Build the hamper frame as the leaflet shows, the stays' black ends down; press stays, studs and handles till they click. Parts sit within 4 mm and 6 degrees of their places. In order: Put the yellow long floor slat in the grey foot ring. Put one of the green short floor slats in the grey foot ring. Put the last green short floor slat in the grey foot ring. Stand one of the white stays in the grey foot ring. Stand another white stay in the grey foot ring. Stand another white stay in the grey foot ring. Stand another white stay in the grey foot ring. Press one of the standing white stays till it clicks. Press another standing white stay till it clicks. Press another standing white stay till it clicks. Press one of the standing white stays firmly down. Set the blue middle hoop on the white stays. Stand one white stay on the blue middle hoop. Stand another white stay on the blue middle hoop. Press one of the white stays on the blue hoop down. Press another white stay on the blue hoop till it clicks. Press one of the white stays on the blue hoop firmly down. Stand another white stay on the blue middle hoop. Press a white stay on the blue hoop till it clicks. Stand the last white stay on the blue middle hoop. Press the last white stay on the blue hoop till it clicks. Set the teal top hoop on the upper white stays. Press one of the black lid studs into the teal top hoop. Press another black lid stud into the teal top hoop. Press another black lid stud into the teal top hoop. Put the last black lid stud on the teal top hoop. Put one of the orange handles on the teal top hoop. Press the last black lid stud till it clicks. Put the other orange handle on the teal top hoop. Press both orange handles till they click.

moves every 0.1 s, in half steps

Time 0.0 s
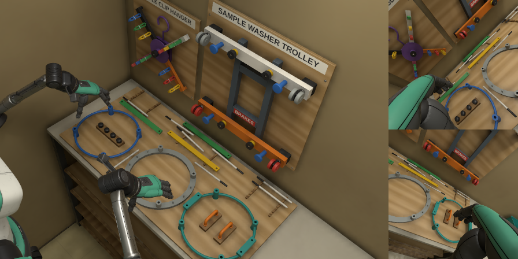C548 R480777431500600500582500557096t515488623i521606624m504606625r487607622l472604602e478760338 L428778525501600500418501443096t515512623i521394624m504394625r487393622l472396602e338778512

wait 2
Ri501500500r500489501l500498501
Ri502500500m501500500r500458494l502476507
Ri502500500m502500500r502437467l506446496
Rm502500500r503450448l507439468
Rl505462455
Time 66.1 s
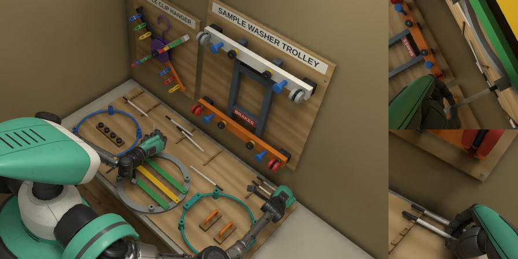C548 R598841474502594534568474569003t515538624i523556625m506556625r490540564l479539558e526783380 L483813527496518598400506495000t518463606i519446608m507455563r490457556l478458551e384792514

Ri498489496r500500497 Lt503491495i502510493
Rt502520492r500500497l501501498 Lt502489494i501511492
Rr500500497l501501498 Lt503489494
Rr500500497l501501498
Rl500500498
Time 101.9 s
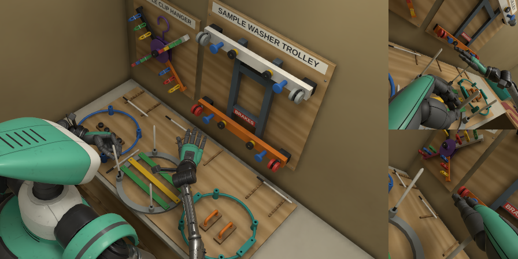C548 R513814500508588547516452586030t557603575i527643597m504653602r482644598l460622585e517799374 L448807495556524421419493441000t513462624i523447626m506447624r490457556l478459551e354823455

L502504499510500513500
Rt499500500 L500504500510500513500
L499502498507500509500
R500500500
hold
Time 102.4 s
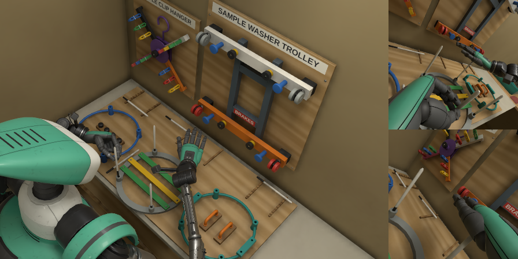C548 R513814500508588547516452586030t555604575i527643597m504653602r482644598l460622585e517799374 L448808495554533422420491441000t513462624i523447626m506447624r490457556l478459551e351822458

hold
L500508500502500499500
L501516502
L500518500502500499500
L500514500
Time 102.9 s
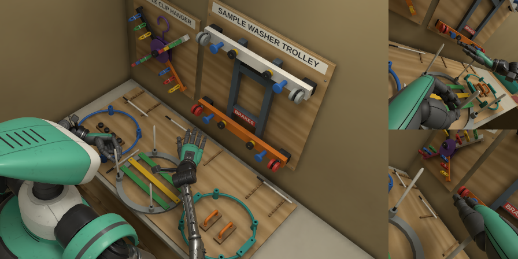C548 R513814500508588547516452586030t555604575i527643597m504653602r482644598l460622585e517799374 L448811495554533423420492441000t513462624i523447626m506447624r490457556l478459551e351822457

L500508500
hold
hold
hold
R500510500498502501500 L499510498
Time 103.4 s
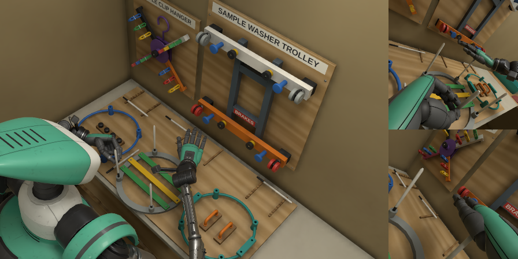C548 R513814500508588547516452586030t555604575i527643597m504653602r482644598l460622585e517799374 L448812495554534423420492441000t513462624i523447626m506447624r490457556l478459551e351822456

R499520498 L499520498
R499524498 L499524498
R500520500 L500520500
R500520500 L498520501
R500526500 L498522501501500502500
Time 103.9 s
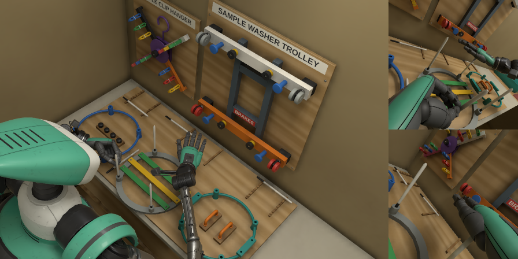C548 R513818500508588547516453586030t555604575i527643597m504653602r482644598l460622585e516800374 L448818495554534423420492441000t516456622i523449625m506450623r490457556l478459551e351822454

R502532499 L501512502t501489496i499507497m500503499
R502538499 Lt501495498i500504498m500501500r500500501l500500501
R502540499 Lt500499500i500502499m500499501r500501503l500501502
R500540500500500503500 Lr500501504l501501503
Ll501501503
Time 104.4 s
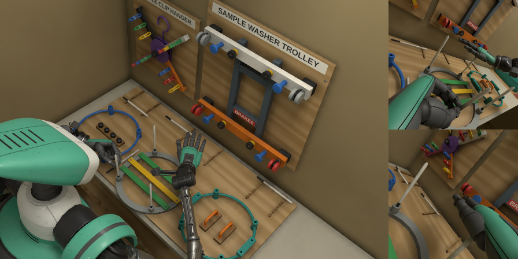C548 R513818500508588546516453587030t555604575i527643597m504653602r482644598l460622585e516800374 L448819495554534423420492441000t516458623i523448625m506449624r490458559l479460553e351822454

Lr500501503
Ll500500502
hold
L505500503
L507500505
hold
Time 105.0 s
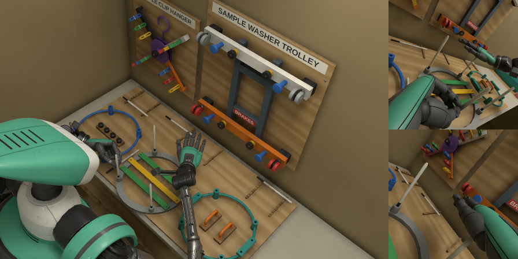C548 R513818500508589546516453587030t555604575i527643597m504653602r482644598l460622585e516800374 L448819495554534423420492441000t516458623i523448625m506449624r490459561l478460556e351822454

hold
Lt500497499i499503499
Lt500495498i499504499m500501499
R501528502 Lt500497499i499503500m500500499
R501510502500500500500 Lt500503500i500497500m500495501r500500502l500500501
R501500502 L504496502t500510501i501491500m500490501l500500502
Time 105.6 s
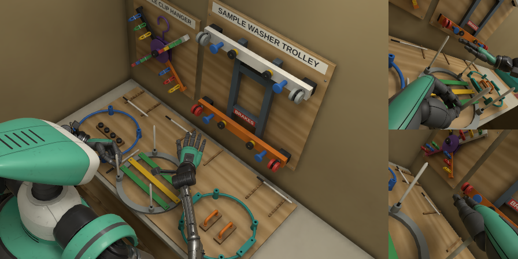C548 R513818500508589544515455588030t555604575i527643597m504653602r482644598l460622585e517800374 L448819495554534423420492441000t515458623i523448625m506448624r490459562l478460556e351822454

R500500503 L503488498t500511501i501489500m500489501r500500502
L502480493m500493501r500500502l500500502
L501480492t500504501i500496500r500500502
L502484496
R500502500 Lr500501501l501501501
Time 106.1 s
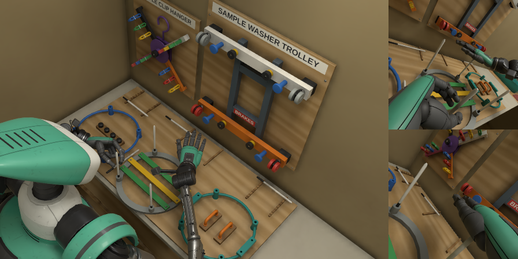C548 R513817500508589545515454587030t555604575i527643597m504653602r482644598l460622585e516800374 L449815494554534423420492441017t515469624i524437625m506437625r490459565l478460558e351822455

Lr500501501
hold
hold
hold
hold
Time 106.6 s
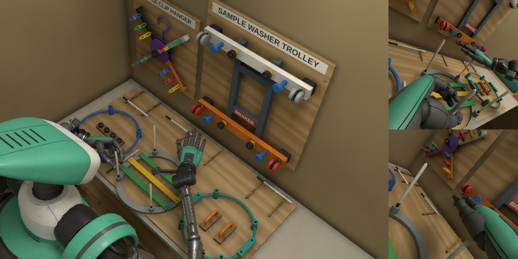C548 R513817500508589546516454587030t555604575i527643597m504653602r482644598l460622585e516800374 L449815494554534423420492441017t515469625i524437625m506437625r490460566l479461559e351822455

L498500497
hold
hold
hold
L499500498
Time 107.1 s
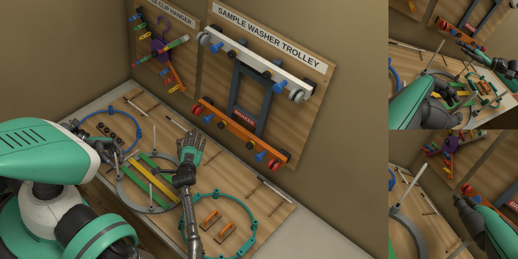C548 R513817500508589546516454587030t555604575i527643597m504653602r482644598l460622585e516800374 L449815494554534423420492441017t515469625i524437625m506437625r490460566l479461559e351822455

L498498497
hold
hold
hold
Lt500497500i500501500m500502500
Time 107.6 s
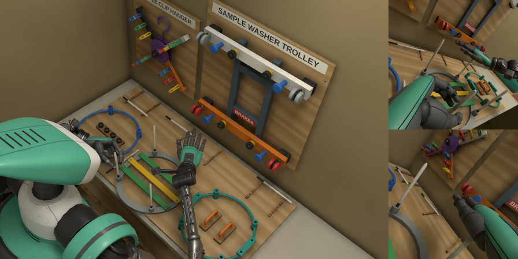C548 R513817500508589546516454587030t555604575i527643597m504653602r482644598l460622585e516800374 L448814493554534423420492441017t515469625i524437625m506437625r490460566l479461559e351822454

Lt500494500i500504500m500505500
hold
Lt500495500i500504500m500505500
Lt500495500i500505500m500505500
Lt499500500m500501500
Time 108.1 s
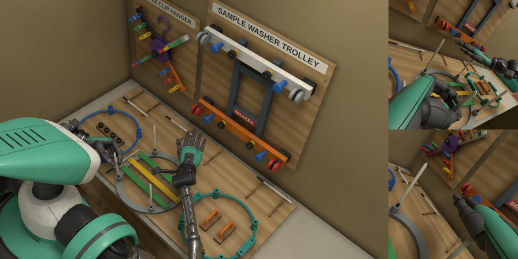C548 R513817500508589546516454587030t555604575i527643597m504653602r482644598l460622585e516800374 L448814493554534423420492441006t515463625i524442625m506442626r490460566l479461559e351822454

Li500505500m500500499
Li500505500
Lt500495499i499502500m500503499
Lt501486496i498503498m500506498r500500498l500500499
Lt502479492i498506496m500509496r500500497l500500497
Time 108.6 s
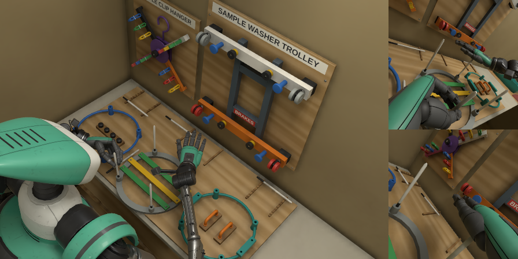C548 R513817500508589546516454587030t555604575i527643597m504653602r482644598l460622585e516800374 L448814493554534423420492441003t515463625i524446626m506443625r490460566l479461559e351822454

Lt503477491i498509496m499511495l501500497
Lt503479491i498509496r500500497
Lt502480492m499512494r500500497l501499498
Ll500500498
Lr500500497l500500498
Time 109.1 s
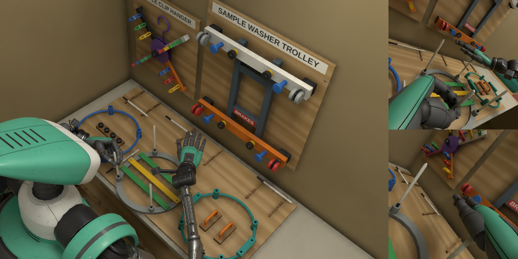C548 R513817500508589546516454587030t555604575i527643597m504653602r482644598l460622585e516800374 L448815493554534423420492441000t515460624i523448624m507443625r490460561l479460555e351822454

Ll500500498
Li499507497r500499497l500499498
L501506502498500501500
L502514503497500502500
L500520503497500502500r499499499l500499499
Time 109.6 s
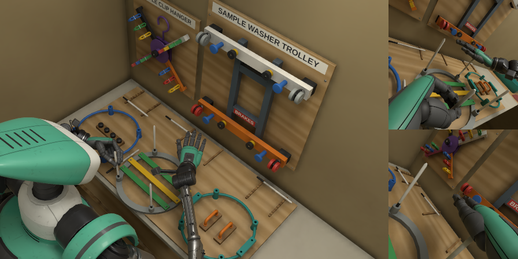C548 R513817500508589546516454587030t555604575i527643597m504653602r482644598l460622585e516800374 L449815493554533422420491441000t517461624i524448624m507444625r491459558l479460552e351822455

L498524501
L498522501
Lt498481492r500499499l500499499
hold
hold
L498498504
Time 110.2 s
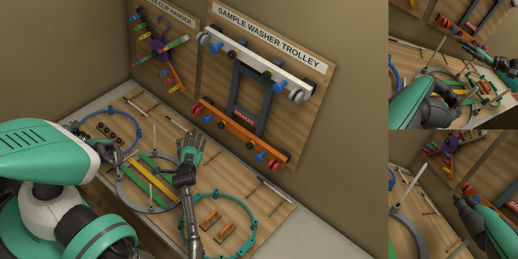C548 R513817500508589545516454587030t555604575i527643597m504653602r482644598l460622585e516800374 L449817493554533422420491441000t519459624i524448624m507443625r490458556l478458551e351822454

L498486504t496482492i498506498m498512494r500499499
L498488504
hold
Lt504486494i498506497m499509496
L498498501m500508497
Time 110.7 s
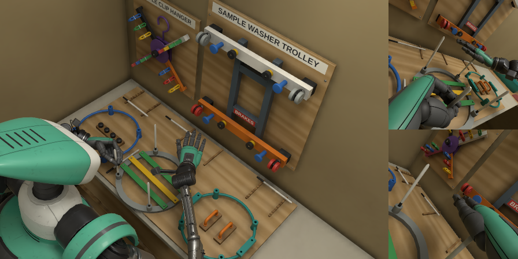C548 R513817500508589546515454587030t555604575i527643597m504653602r482644598l460622585e516800374 L449815493553533422420490441000t513454622i523449624m506446624r490457556l478458551e351822455

hold
L498498501
L500492500t503490496i499505498m499506497
L500482500t503492497i500504499m499505497
L498484501
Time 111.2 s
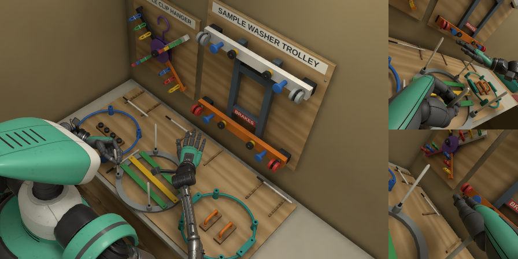C548 R513817500508589546515454587030t555604575i527643597m504653602r482644598l460622585e516800374 L449813493553533422420490441000t514454622i523448624m506446624r490457556l478458551e351822456

hold
Lt502495498i499503499m500504498
L500498500t502493497i498504498m500505498
Lt502491497i498505498m500506498
Lt502494498i499503499m499504498r500500501l501501501
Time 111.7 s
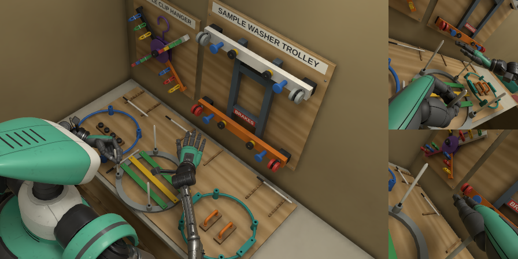C548 R513817500508589546515454587030t555604575i527643597m504653602r482644598l460622585e516800374 L449813493553533422420490441000t514454622i523448624m507446625r490457556l478458551e351822456

Lt501504500i500497500m500498499r500503503l501502503
Lt501513502i501491501m500492501r500502506l501503506
Lt501514502i501490501m500492501r500502508l500501505
Lm500493501l500501503
Li500497500m500497500r500500504l500500502
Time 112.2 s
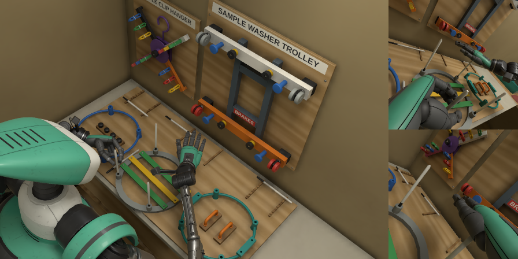C548 R513817500508589546515454587030t555604575i527643597m504653602r482644598l460622585e516800374 L448812494553533422420490441013t515466624i524439625m506439625r490460563l479460556e351822456

Lm500499500l500500502
hold
L499496508l500500502
L496492518
L495492517
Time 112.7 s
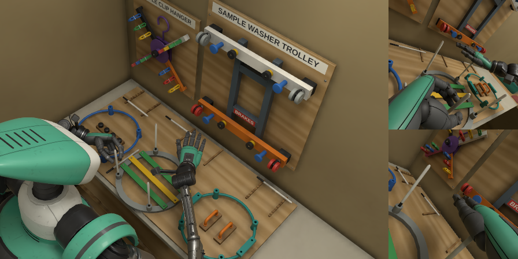C548 R513817500508589546515454587030t555604575i527643597m504653602r482644598l460622585e516800374 L448811496553533422420490441017t515469624i524437625m506437625r490460566l478461560e351822458

hold
hold
Li500501500m500501500
L501500502t500496500i500505500m500505500
hold
Lt500496500i500505500m500505500
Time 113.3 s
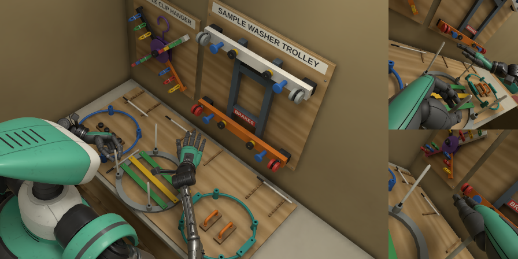C548 R513817500508589546515454587030t555604575i527643597m504653602r482644598l460622585e516800374 L448811496553533422420490441009t515466624i524442625m506441626r490460566l478461560e351821458

Lt500496500i500505500m500505500
Lt500496500i500505500m500501500
Lt500496500i500506500
Lt500496499i499503499m500504498
Lt501488495i498506497m499509496r500500498l501500498
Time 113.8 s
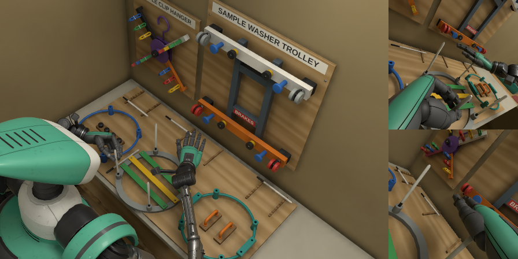C548 R513817500508589546515454587030t555604575i527643597m504653602r482644598l460622585e516800374 L448811497553533422420490441004t515463625i524445626m506442626r490460566l478461560e351821459

Lt502481492i497509495m499512495r500500497
Lt502480492i498510496m499512495l501500497
Li498510496r500500497
Lr500500497l501500498
Lr500500497l501500498
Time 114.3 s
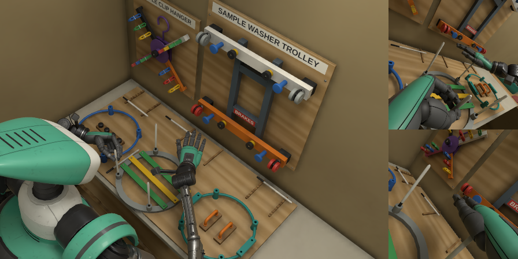C548 R513817500508589546515454587030t555604575i527643597m504653602r482644598l460622585e516800374 L448811496553533422420490441002t515462624i524446625m506443626r490460561l479461555e351821458

Lr500500497l500500498
Lt503480492l500500498
L500508500t503475489i497512495m499514493r500499497l500500498
L500518500t503474488i497513494l500499498
L498526501498500501500m500514493l500499498
L498534501r499499499
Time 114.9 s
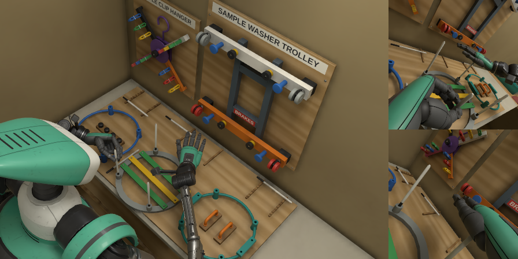C548 R513817500508589546515454587030t555604575i527643597m504653602r482644598l460622585e516800374 L448813496554533422420491441001t519462624i525447625m507444625r491459557l479460552e351822458

L498532501e504504486
hold
Lm497514493r500498499l500499499
hold
hold
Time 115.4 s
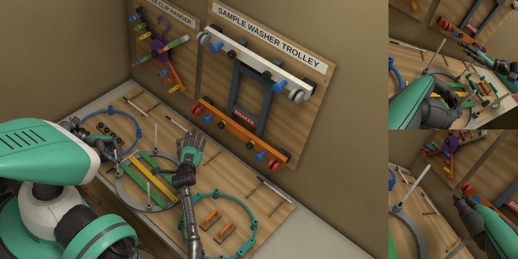C548 R513817500508589545515454587030t555604575i527643597m504653602r482644598l460622585e516800374 L448815496554533422420491441000t520460623i525448624m507444625r490457556l478459551e352822456

L497502505
L497490505
L497488505
hold
L498494501t503476489i496510496
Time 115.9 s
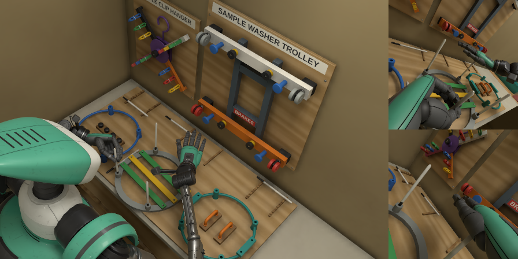C548 R513817501508589546515454587030t555604575i527643597m504653602r482644598l460622585e516800374 L448814497553533422420490441000t517460623i524449624m507444625r490457556l478459551e352822457

hold
hold
L498502501
L498504501
hold
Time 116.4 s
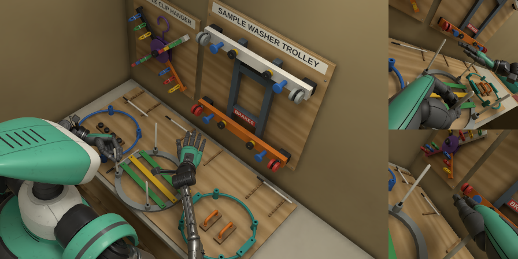C548 R513817500508589546515454587030t555604575i527643597m504653602r482644598l460622585e516800374 L448814497553533422420490441000t517460623i522448625m507444625r490457556l478459551e352822457

L500502500
hold
L500500500
R500498500 Lt503482492i499508496m499511494
R500488500 Lt501494498i500503499m500504499
R501474502 Lt500501500i500499500m500499500
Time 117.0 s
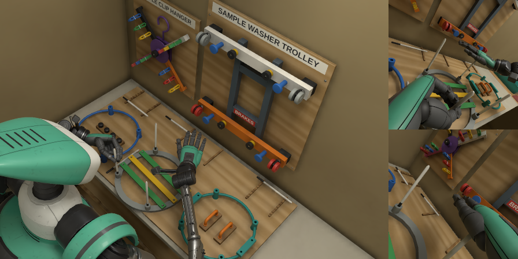C548 R513816500508589546516454587030t555604575i527643597m504653602r482644598l460622585e516800374 L448814497553533422420490441000t517461623i523448625m507443626r490457556l478459551e352822457

R501468502 Lt500501500i499498500
R497468502 L497498502t500501500i499498500m500498500
R482468519500498500500 L490494513t500502500i500498500m500498500
R467472539500494500500 L484488525t500505500i500493500m500495499r500501501l500501501
R450482557500490500500e495496562 L479488542504500502500t499513500i501485500m500489499r500501502l501503503
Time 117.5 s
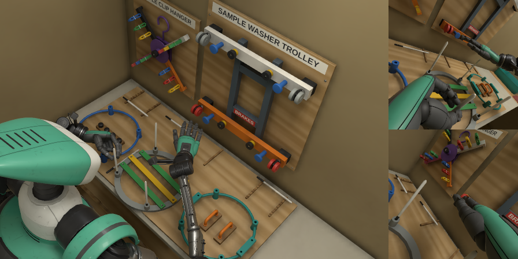C548 R508808506506589546513454588030t555604575i527643597m504653602r482644598l460622585e517798380 L446813500553533422420490441011t517466624i522442625m507439625r490458556l478459551e351822459

R441490567500486500500 L477492559511502504500t499516500i501481500m500488500r500502506l501502505
R439490571501482502500 L480502582526504510500t499511500i501489500r500501504
R438488569501480502500 L485510601540504515500t499504500
R439480565503482500500 L487516610546504520500i500501500r500502503l500500502
R438474564503484500500 L485520611549504523500t500500501r500502503
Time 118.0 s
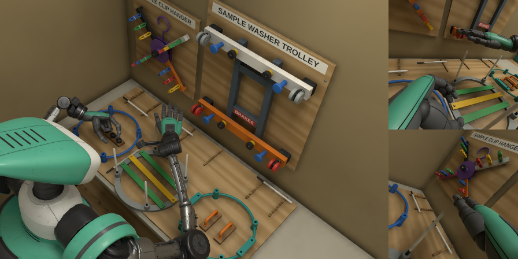C548 R491804525498588547499453588030t555604575i527643597m504653602r482644598l460622585e513796400 L441816526544562435419497442035t515478624i523428625m507428625r490460563l479461557e352817478

R440474563502488499500 L482518610550502524500r500501503l500500502
R445482556502490499500 L482516610549500527500r500500502l500500502
R462500540 L482514610548498529500
R480518523 L482510610546498530500r500499501l500500502
R492528509 L485508611545498531500r500499501
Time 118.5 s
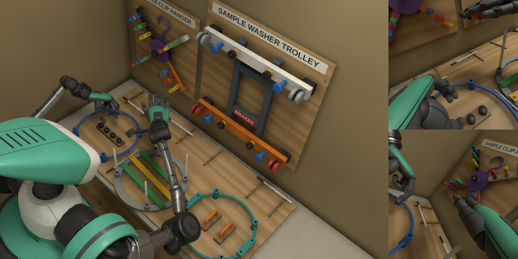C548 R480804536496588547493453588030t555604575i527643597m504653602r482644598l460622585e507793413 L435821558522593470418501443036t515479625i523428625m507428625r490460565l478461559e352805497

R497530500 L488508611543500529500
R502532499e501506492 L488510608541500529500
R502532499e499506493 L491514599535498526500
R502528499 L493524566525498519500
R499526498500498500500 L499532531515500509500
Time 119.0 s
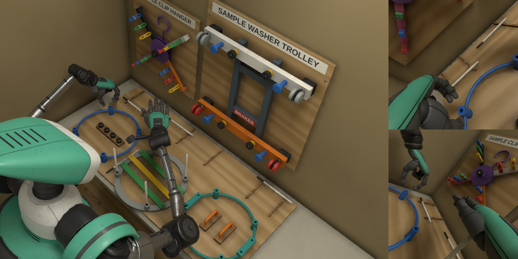C548 R480812536495588547493452588030t555604575i527643597m504653602r482644598l460622585e506796412 L431826583500600498418499443036t515479625i523428625m507428625r490460566l478461560e359796507

R499516498 L502524509
L501508502
hold
R500498500
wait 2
R499510498502500499500
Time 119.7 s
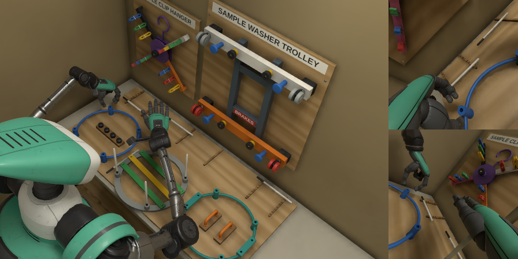C548 R480814536495588547493452588030t555604575i527643597m504653602r482644598l460622585e505796412 L431828584500600500418500443036t515479625i523428625m507428625r490460566l478461560e359797507

R496522498
R499526498
R500520500
R500524500
R500530500500502500500
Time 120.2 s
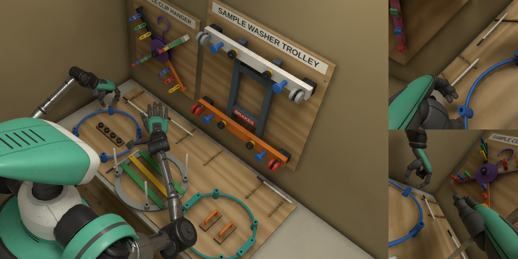C548 R479817536496587549492451587030t555604575i527643597m504653602r482644598l460622585e504798411 L431828584500600501418501443036t515479625i523428625m507428625r490460566l478461560e359797507

R504538499
R504544499
R506546501
hold
hold
